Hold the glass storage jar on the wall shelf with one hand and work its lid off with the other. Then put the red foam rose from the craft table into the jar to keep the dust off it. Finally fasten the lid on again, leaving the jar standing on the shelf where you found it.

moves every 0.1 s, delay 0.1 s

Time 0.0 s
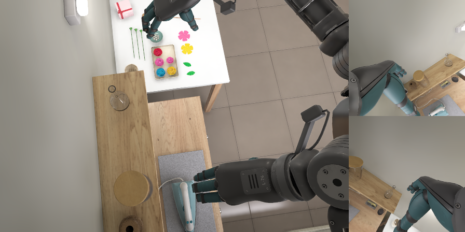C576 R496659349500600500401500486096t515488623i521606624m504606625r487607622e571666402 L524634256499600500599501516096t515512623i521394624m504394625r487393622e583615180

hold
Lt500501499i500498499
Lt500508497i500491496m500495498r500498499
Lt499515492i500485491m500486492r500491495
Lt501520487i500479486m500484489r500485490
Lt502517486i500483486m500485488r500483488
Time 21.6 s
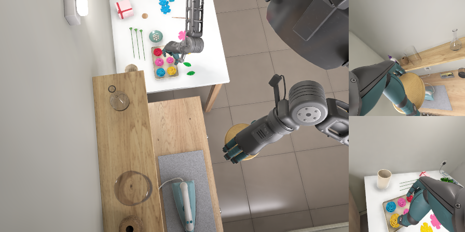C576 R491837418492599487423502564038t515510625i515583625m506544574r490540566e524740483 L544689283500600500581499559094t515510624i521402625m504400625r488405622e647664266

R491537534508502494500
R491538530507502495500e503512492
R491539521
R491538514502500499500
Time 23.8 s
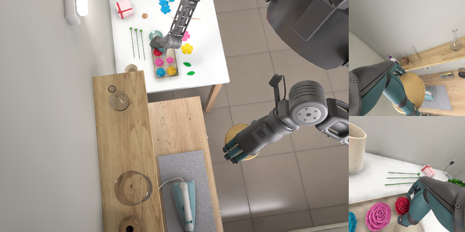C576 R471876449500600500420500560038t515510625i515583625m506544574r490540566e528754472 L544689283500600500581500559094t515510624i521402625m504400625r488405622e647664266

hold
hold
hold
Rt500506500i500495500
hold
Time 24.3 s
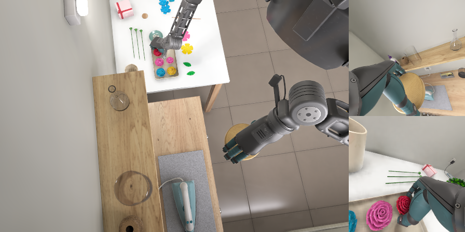C576 R472878449500600500420500560038t515510625i515583625m506544574r490540566e529756470 L544689283500600500581500559094t515510624i521402625m504400625r488405622e647664266

Rt500506500i500495500
Rt500504500i500495500
Rt500502500i500496500
Rt500507499i500493499m500500498r500501498
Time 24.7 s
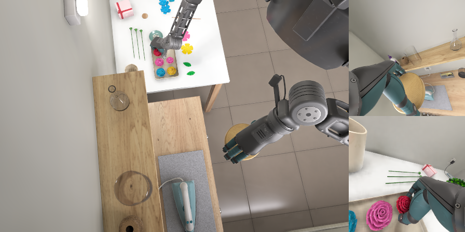C576 R472878449500600500420500560031t515515625i515578625m506544574r490540566e529756470 L544689283500600500581500559094t515510624i521402625m504400625r488405622e647664266

Rt501511498i501490499m500500497r500500497
Rm500500497
Rt500512498i501488498m500500497r500500497
Rm500500497r500500497
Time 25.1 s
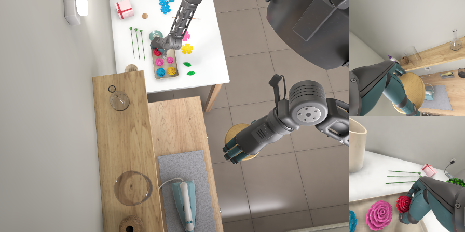C576 R472878449500600500420500560028t515517624i516576625m506544571r490540563e529756470 L544689283500600500581500559094t515510624i521402625m504400625r488405622e647664266

Rt500512498m500500497
Rm500500497r500500497
hold
R500499500i501490499m500500497r500501497
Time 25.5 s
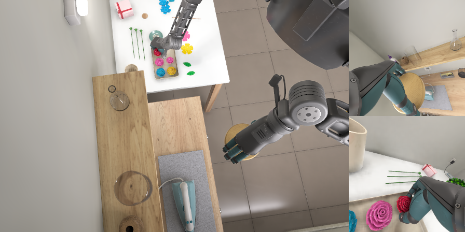C576 R472878449500600500420500560026t515518624i515575625m506544567r490540560e529756470 L544689283500600500581500559094t515510624i521402625m504400625r488405622e647664266

R500496500
R499490501t501510499i501490499m500500497r500501498
R499483501t500493502i499508502m500499509r500499508
R500476501t500490502i499510502m500498508r500499509
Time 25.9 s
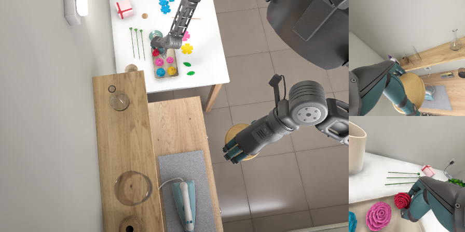C576 R471875449500600500420500560012t515528623i516565624m506544564r490541557e528754472 L544689283500600500581500559094t515510624i521402625m504400625r488405622e647664266

R500476500m500499507
R500486500t500496500m500500502
Rt500499500m500501502
Ri500499500 Lt502449500i498534499r500506500
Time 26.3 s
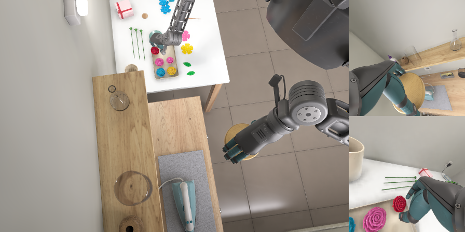C576 R471868449500600500420500560025t515519624i515575626m506543573r490540566e526748477 L544689283500600500581500559094t515510624i521402625m504400625r488405622e647664266

Ri500499500m500501501
R500500500t500498500i500502500
R504499497t500492500i500509500
R510497492
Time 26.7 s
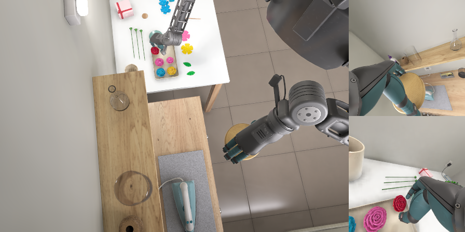C576 R472868449500600500420500560027t515518624i515576626m506543574r490540566e526748477 L544689283500600500581500559094t516510624i521402625m504400625r487405622e647664266

R519495485
R527494479
R527495479
R521496484 Lt500449500r501506500
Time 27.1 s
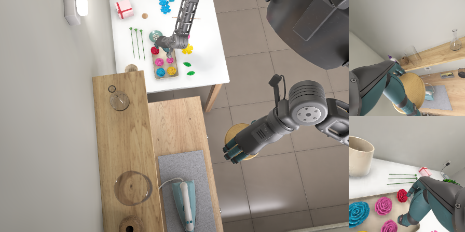C576 R481866442500600500420500560038t515511624i515583626m506543574r490540566e528748479 L544689283500600500581499559094t516510624i521402625m504400625r487405622e647664266

R511497491
hold
hold
hold
R495502504 Lt499449500i499534499r501507500
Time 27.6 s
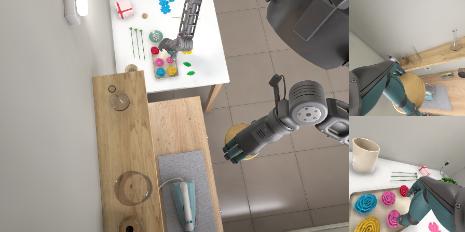C576 R485865439500600500420500560038t515511624i515583626m506543574r490540566e529749479 L544689283500600500581500559094t516510624i521402625m504400625r487405621e647664266

R488504509500501500500
R479507515500503500500
R472510519499504500500
R469512522499504500500e494504491
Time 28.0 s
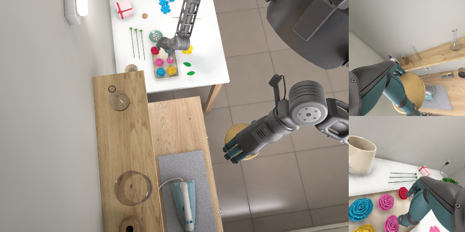C576 R480866443500600500421500561038t515511624i515583626m506543574r490540566e529749478 L544689283500600500581500559094t516510624i521402625m504400625r488405621e647664266

R470513522500504500500e494506488
R478516515
R489519507500501500500
R497518502
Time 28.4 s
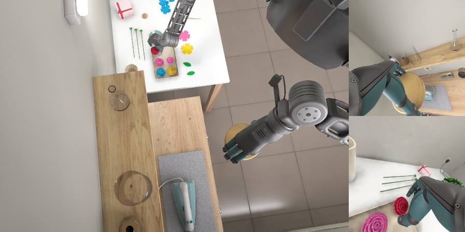C576 R467873451500600499424501565038t515511624i515583626m506543574r490540566e527754471 L544689283500600500581500559094t516510624i521402625m504400625r488405621e647664266

R499513501
R500507500
Lt498449500
hold
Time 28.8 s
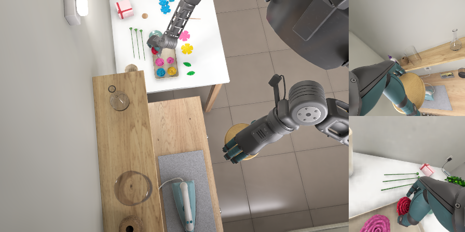C576 R467878452500600500424501566038t515511624i515584626m506543574r490540566e528757468 L544689283500600500581500559094t516510624i521402625m504400625r488405621e647664266

hold
hold
Rt500507500i500495500
Ri500491500
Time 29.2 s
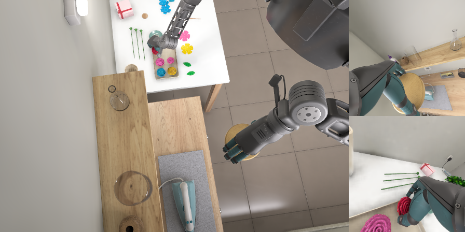C576 R467878451500600499424500565038t515511624i515584626m506543574r490540566e528757468 L544689283500600500581500559094t514510624i521402625m504400625r488405621e647664266

Ri500496500
Rt500504500i500495500
Ri500496499r500500499 Lt501449500
Rt500507499i500492499m500500497r500500497
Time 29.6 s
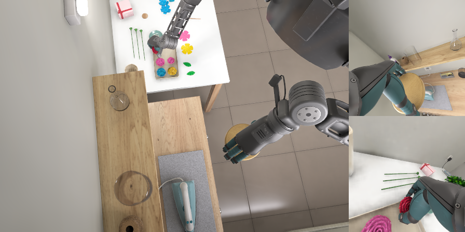C576 R467878451500600499424500566028t515517624i515577626m506543574r490540566e528757468 L544689283500600500581500559094t514510624i521402625m504400625r488405621e647665266

Rt501512498i501488498
Rt500499500i500501500m500500501r500500501
Rm500500502
Rt499494501
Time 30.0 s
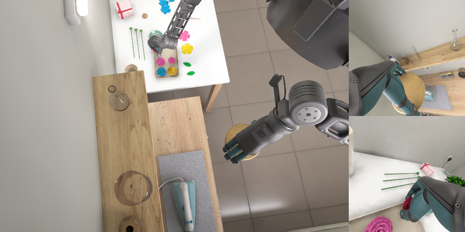C576 R467878451500600500424500566018t516524624i516570625m506543573r490540565e528757468 L544689283500600500581500559094t514510624i521402625m504400625r488405621e647665266

hold
Lt502450500
hold
hold
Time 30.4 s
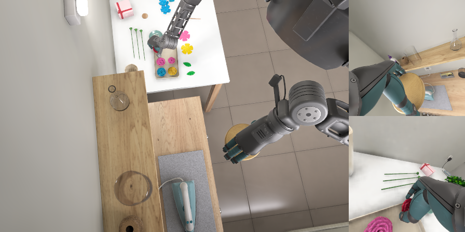C576 R467878451500600500424500566025t515519624i515574625m506543574r490540566e528757468 L544689283500600500581500559094t514510624i521402625m504400625r488405621e647665266

R500496500
R500490500
R499483501
R500477501
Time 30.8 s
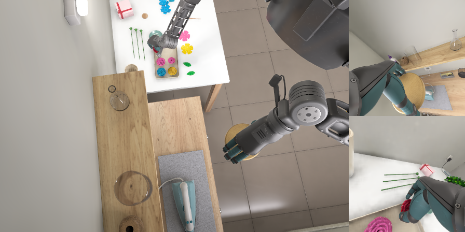C576 R467876451500600499424500565025t515519624i515574625m506543574r490540566e528755470 L544689283500600500581500559094t515510624i521402625m504400625r488405621e647665266

R500468501
R500464501
R499469501e490474516
R500480500e492481509
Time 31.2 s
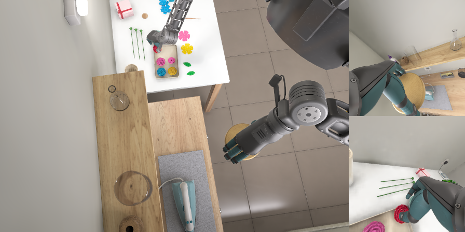C576 R467863452500600500424500565025t515519624i515574625m506543574r490540566e525746479 L544689283500600500581500559094t515510624i521402625m504400625r488405621e647665266

R500490499
hold
hold
hold
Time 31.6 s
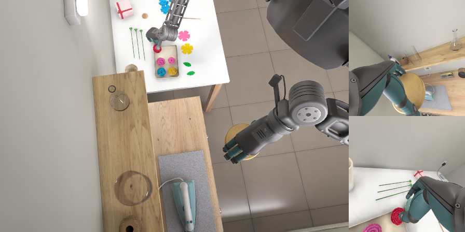C576 R467858451500600500424500565025t515519624i515574625m506543574r490540566e523741481 L544689283500600500581500559094t515510624i521402625m504400625r488405621e647664266

R503502498t500494500i500506500
R508504494t500491500i500509500
R514508488
R519510483
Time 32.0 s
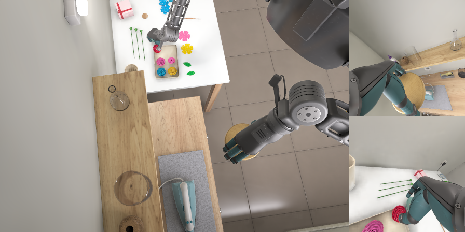C576 R469859450500600499424500565034t515513624i515581625m506543574r490540566e523742481 L544689283500600500581499559094t515510624i521402625m504400625r488405621e647664266

R521511480
R520511481
R515508486
R510505491
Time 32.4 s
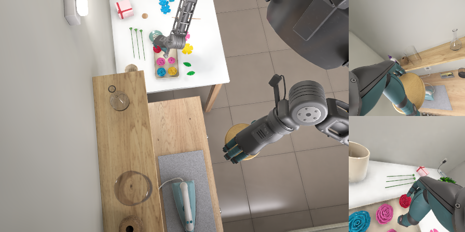C576 R478864442500600500424500565038t515511624i515583625m506543574r490540566e527747478 L544689283500600500581499559094t515510624i521402625m504400625r488405621e647664266

hold
R501501498
hold
R500500500
hold
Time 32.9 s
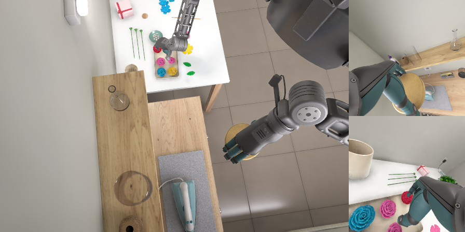C576 R479865441500600500424500565038t515511624i515583625m506543574r490540566e528749477 L544689283500600500581500559094t515510624i521402625m504400625r488405621e647664266

hold
R497501504500501500500
R494504510
R490507518
R486511524
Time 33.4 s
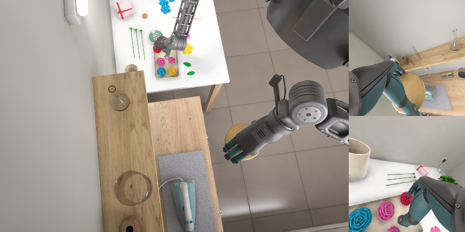C576 R478866443500600499425500566038t515511624i515583625m506543574r490540566e528749477 L544689283500600500581500559094t515510624i521402625m504400625r488405621e647664266

R484513526e497502497
R486515523500501500500e498505494
R491516515
R497517507
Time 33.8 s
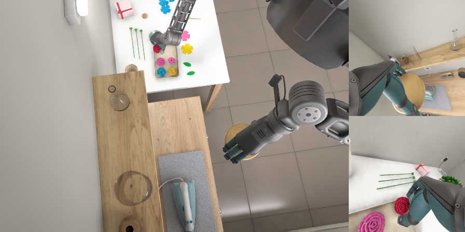C576 R471871454500600500426500567038t515511624i515583625m506543574r490540566e527750476 L544689283500600500581500559094t515510624i521402625m504400625r488405621e647664266

R499515501
R500512500
R500507500
hold
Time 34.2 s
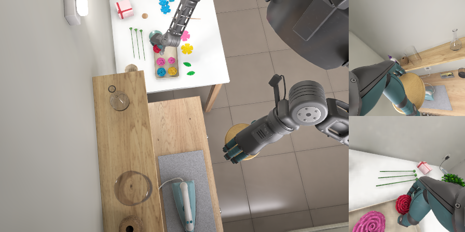C576 R471877454500600500426501567038t515511624i515583625m506543574r490540566e529755472 L544689283500600500581500559094t515510624i521402625m504400625r488405621e647664266

hold
hold
Rt500506500i499494500
hold
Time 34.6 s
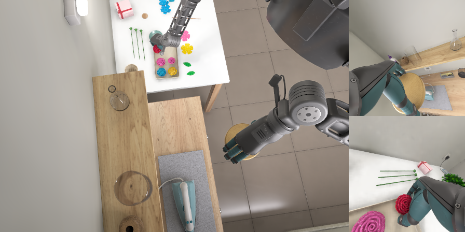C576 R471878454500600500426500567038t515511624i515583625m506543574r490540566e529755471 L544689283500600500581500559094t515510624i521402625m504400625r488405621e647664266

Ri500495500
Rt500504500i500495500
Rt500503500
Rt501500500i500499500
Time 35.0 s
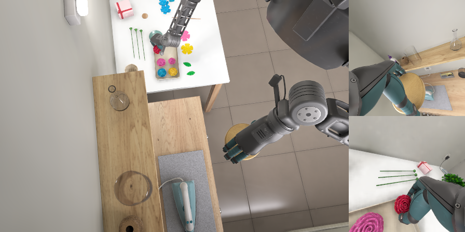C576 R471878454500600500426500567028t515517624i515577625m506543574r490540566e529755471 L544689283500600500581500559094t515510624i521402625m504400625r488405621e647664266

Rt501505499i501494499m500500499r500500499
Rt501510499i502490499m500500497r500500497
Rt500511498i501488498
Rt499498501i499503501m500500502r500500501
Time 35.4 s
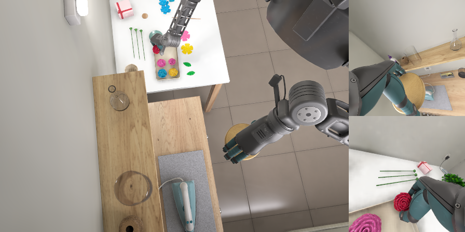C576 R471878454500600500426500567018t516523624i516569624m506543572r490540564e529755471 L544689283500600500581500559094t515510624i521402625m504400625r488405621e647664266

Ri499507501m500500502
Rm500500502
Rt500497500m500500501
hold
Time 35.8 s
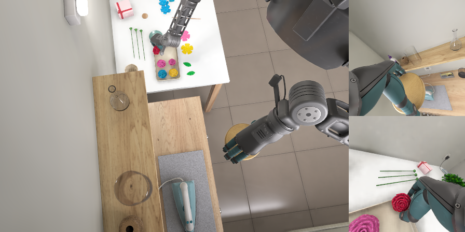C576 R471878454500600500426500567024t514520625i515574625m506543574r490540566e529755471 L544689283500600500581500559094t515510624i521402625m504400625r488405621e647664266

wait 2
Lt502450501i498533499m501518499r500508501
R500499500
R500495500
R500490500
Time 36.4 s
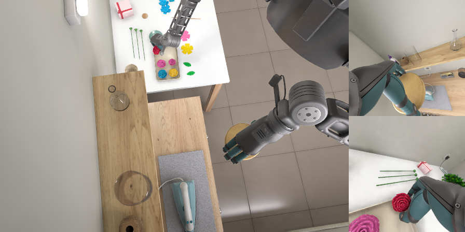C576 R471877454500600500426500567025t515519624i515574625m506543574r490540566e529755472 L544689283500600500581500559094t516510624i521402625m504401625r487406622e647664266

R500483501
R500477501 Lt499450501r501506500
R500469501
R500464500
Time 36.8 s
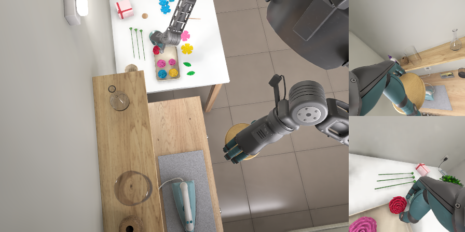C576 R471871454500600500426500567025t515519624i515574625m506543574r490540566e528750477 L544689283500600500581499559094t516511624i520402625m504401625r487406622e647664266

R500469500e489473515
R500480500e491481508
R500490500500500500500
hold
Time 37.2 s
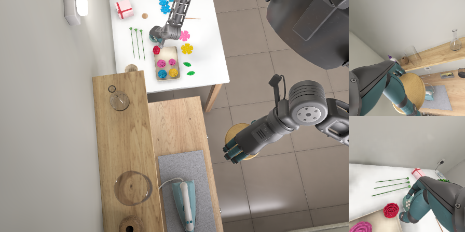C576 R471858454500600500426500567025t515519624i515574625m506543574r490540566e524739483 L544689283500600500581500559094t516511623i520402625m504401625r487406621e647664266

hold
hold
R503502497t500491500i500509500 Lt498450501r501507501
R507504493
R514508487
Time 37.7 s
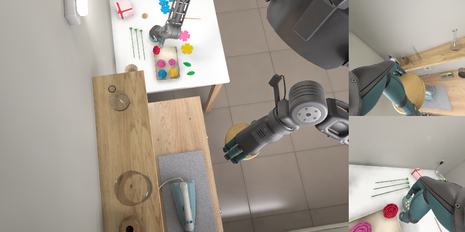C576 R472858454500600500425500567031t515515624i515579625m506543574r490540566e524740483 L544689283500600500581500559094t515511623i520402625m504401625r487406622e647664266

R518510483
R521511481 Lr501506500
R520511481
R515509485
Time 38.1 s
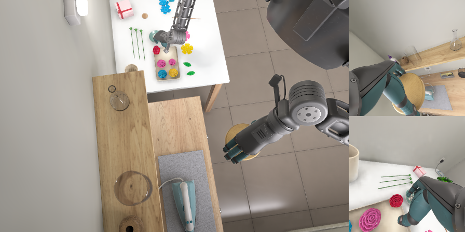C576 R479861448500600500425500567038t514510624i515583625m506543574r490540566e526744481 L544689283500600500581499559094t514511623i520402625m504401625r487406622e647664266

R510505491
R504502497
hold
hold
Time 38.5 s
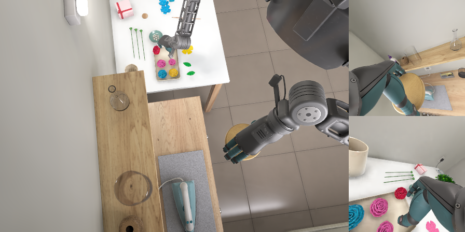C576 R483864444500600500425500567038t514510624i515583625m506543574r490540566e529748480 L544689283500600500581500559094t514511623i520402625m504401625r487406622e647664266

hold
hold
Re505503501
Re514508503
Re520511504
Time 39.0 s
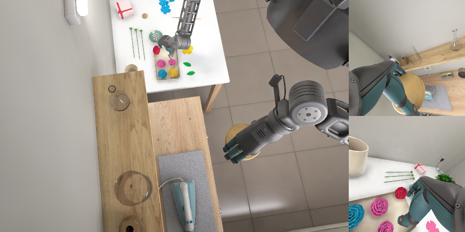C576 R483864443500600500425500567038t514510624i515583625m506543574r490540566e529748480 L544689283500600500581500559094t514511623i520402625m504401625r487406622e647664266

R500500500e522512503
Re522513501 Lt501450501
Re523513500
Re525513499
